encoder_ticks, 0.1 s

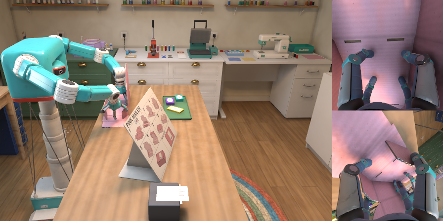R joints 62 57 -78 98 108 -45 -51, 419 -147 53, 0 61 -80, 1 80 61, 89, tips 0 -51 124, 68 0 124, 0 51 124, -67 0 124. L joints 70 21 -75 75 -106 81 109, 443 53 15, 0 0 -100, 74 67 0, 79, tips 0 47 124, 46 0 123, 0 -46 123, -46 0 123. Torso joints 501. Base. Camera 565 -1668 773, 10 90 -43, 99 -10 1
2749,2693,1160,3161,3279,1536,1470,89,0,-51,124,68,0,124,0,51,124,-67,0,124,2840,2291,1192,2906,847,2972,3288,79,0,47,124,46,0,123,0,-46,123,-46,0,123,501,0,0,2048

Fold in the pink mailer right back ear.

2749,2688,1160,3152,3283,1533,1467,8,0,-15,115,3,0,113,0,0,107,-2,0,113,2829,2287,1182,2898,834,2955,3286,81,0,47,124,42,0,124,0,-47,123,-48,0,123,500,0,0,2048
